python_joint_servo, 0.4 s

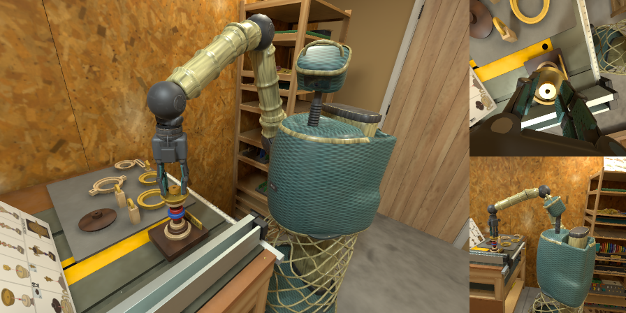R joints 161 -9 35 96 -6 -64 142, 623 141 1079, 1 -2 -100, -97 23 -1, 40. Torso joints 475. Base. Camera 658 668 1401, -34 -84 -41, -93 36 4
arm.servo_j([2.803, -0.152, 0.607, 1.677, -0.105, -1.113, 2.471])
arm.gripper.move(0.040)
torso.move(0.475)
base.move(0.000, 0.000, 0.000)

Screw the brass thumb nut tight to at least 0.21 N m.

arm.servo_j([2.666, 0.010, 0.805, 1.675, -0.392, -1.171, 1.776])
